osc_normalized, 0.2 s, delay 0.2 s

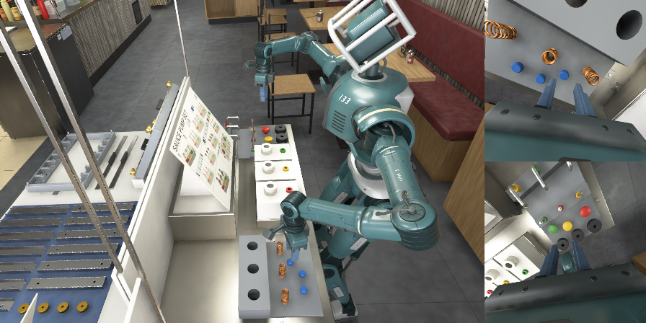R 363 -319 262, 0 0 -100, -34 -94 0, 27. L 312 370 66, 0 1 -100, 23 -97 -1, 34. Base. Camera 418 992 913, 4 -79 -61, -100 0 -6

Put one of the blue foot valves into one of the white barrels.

[0.000, 0.000, 0.000, 0.000, 0.000, 0.000, 0.51, 0.015, 0.018, -0.076, 0.000, 0.000, 0.000, 0.38, 0.000, 0.000, 0.000]
